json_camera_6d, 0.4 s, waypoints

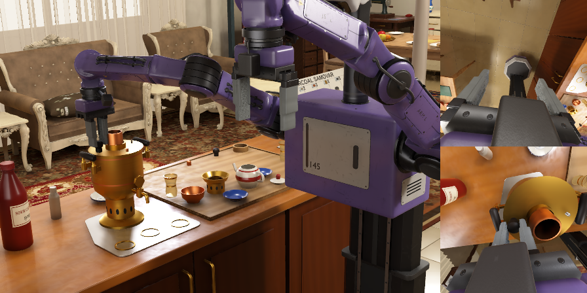R -339 -15 1766, 4 96 29, 71 -23 67, 24. L 76 -50 1087, 3 96 29, -69 -19 70, 94. Base. Camera 1684, -3 -96 -29
{"right": {"position": [-0.339, -0.015, 1.766], "rotation": [-0.708, -0.179, 0.683, 0.705, -0.233, 0.669], "gripper": 0.024}, "left": {"position": [0.076, -0.050, 1.087], "rotation": [-0.727, 0.225, -0.649, -0.686, -0.191, 0.702], "gripper": 0.094}, "base": [0.000, 0.000, 0.000]}

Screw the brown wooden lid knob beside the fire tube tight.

{"right": {"position": [-0.339, -0.013, 1.767], "rotation": [0.268, -0.289, 0.919, 0.962, 0.037, -0.269], "gripper": 0.000}, "left": {"position": [0.076, -0.050, 1.087], "rotation": [-0.726, 0.225, -0.650, -0.687, -0.190, 0.702], "gripper": 0.094}, "base": [0.000, 0.000, 0.001]}
